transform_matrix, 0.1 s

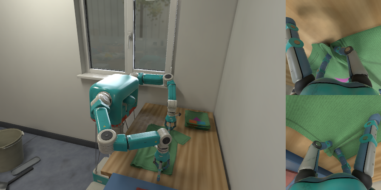R 492 -380 814, 1 0 -100, 100 8 1, 13, tips 0 -13 123, 93 0 111, 0 14 123, -96 0 109. L 459 35 813, 1 0 -100, 100 7 1, 9, tips 0 11 123, 96 0 108, 0 -12 122, -95 0 110. Base. Camera 624 -1112 1560, -31 87 -38, 94 34 3
right matrix: -0.077 0.997 0.006 0.492 0.997 0.077 0.000 -0.380 -0.001 0.006 -1.000 0.814; gripper: 0.013; thumb: 0.000 -0.013 0.123; index: 0.093 0.000 0.111; middle: 0.000 0.014 0.123; ring: -0.096 0.000 0.109
left matrix: -0.073 0.997 0.010 0.459 0.997 0.073 0.004 0.035 0.004 0.010 -1.000 0.813; gripper: 0.009; thumb: 0.000 0.011 0.123; index: 0.096 0.000 0.108; middle: 0.000 -0.012 0.122; ring: -0.095 0.000 0.110
base: 0.000 0.000 0.000

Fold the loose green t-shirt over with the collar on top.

right matrix: -0.077 0.997 0.003 0.489 0.997 0.077 0.000 -0.380 0.000 0.003 -1.000 0.812; gripper: 0.004; thumb: 0.000 -0.008 0.123; index: 0.096 0.000 0.108; middle: 0.000 0.009 0.123
left matrix: -0.073 0.997 0.007 0.456 0.997 0.073 0.006 0.035 0.005 0.008 -1.000 0.812; gripper: 0.003; thumb: 0.000 0.007 0.123; index: 0.097 0.000 0.109; middle: 0.000 -0.009 0.123; ring: -0.096 0.000 0.109
